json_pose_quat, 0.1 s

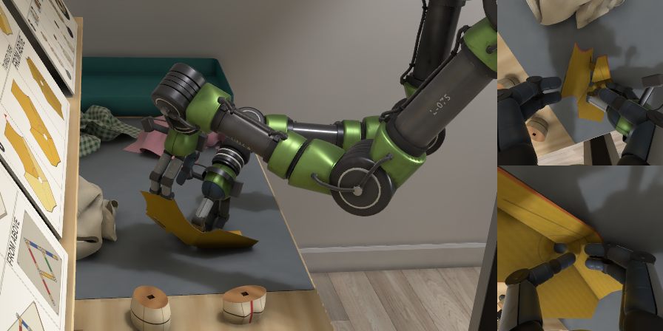R 512 -109 8, 23 24 -94, -37 -88 -31, 11, tips 0 -15 130, 12 14 130, -12 14 131. L 575 -63 133, 18 -4 -98, -39 -92 -4, 48, tips 0 33 129, 12 -32 131, -12 -32 131. Base. Camera 507 1333 828, -5 -91 -41, -100 2 6
{"right": {"position": [0.512, -0.109, 0.008], "rotation": [0.144, -0.964, 0.204, -0.088], "gripper": 0.011, "thumb": [0.000, -0.015, 0.130], "index": [0.012, 0.014, 0.130], "middle": [-0.012, 0.014, 0.131]}, "left": {"position": [0.575, -0.063, 0.133], "rotation": [0.001, -0.975, 0.201, -0.093], "gripper": 0.048, "thumb": [0.000, 0.033, 0.129], "index": [0.012, -0.032, 0.131], "middle": [-0.012, -0.032, 0.131]}, "base": [0.000, 0.000, 0.000]}

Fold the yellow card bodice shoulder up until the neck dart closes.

{"right": {"position": [0.512, -0.109, 0.002], "rotation": [0.148, -0.964, 0.203, -0.091], "gripper": 0.015, "index": [0.012, 0.014, 0.131], "middle": [-0.012, 0.021, 0.135]}, "left": {"position": [0.573, -0.067, 0.134], "middle": [-0.012, -0.031, 0.130]}}
